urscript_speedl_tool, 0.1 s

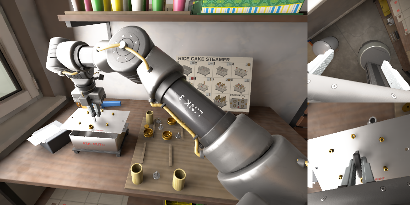R -249 360 497, 1 99 12, 100 0 -10, 14. L -501 260 -57, 0 100 0, 76 0 65, 110. Base. Head -34 32. Camera 541, 0 53 85, 100 0 0

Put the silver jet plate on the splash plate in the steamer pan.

speedl(in_tool([0.000, 0.009, 0.020, -0.10, -0.08, -0.01]), a=5) # right
rq_move(255) # right
speedl(in_tool([0.000, 0.000, 0.000, 0.00, 0.00, 0.00]), a=5) # left
rq_move(0) # left
set_base([0.000, 0.000, 0.00])
set_head([0.00, 0.00])
